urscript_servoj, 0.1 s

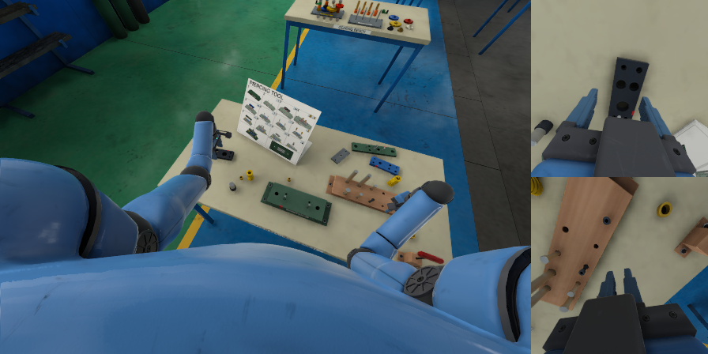R joints 40 10 102 0 -112 20, 394 -477 102, 0 -1 -100, -87 -49 0, 18. L joints 15 36 53 0 -89 71, 620 365 50, -1 0 -100, 100 -6 -1, 76. Torso joints 784. Base. Camera 95 13 831, 46 7 -88, 16 -99 0
servoj([0.6970, 0.1779, 1.7842, -0.0038, -1.9584, 0.3561]) # right
rq_move(205) # right
servoj([0.2653, 0.6311, 0.9191, -0.0053, -1.5552, 1.2436]) # left
rq_move(49) # left
set_torso([0.784])
set_base([0.000, 0.000, 0.0000])

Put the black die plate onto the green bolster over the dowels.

servoj([0.6956, 0.1752, 1.7903, -0.0042, -1.9607, 0.3573]) # right
servoj([0.2470, 0.6522, 0.8638, -0.0016, -1.5116, 1.2703]) # left
set_base([0.000, 0.000, -0.0001])
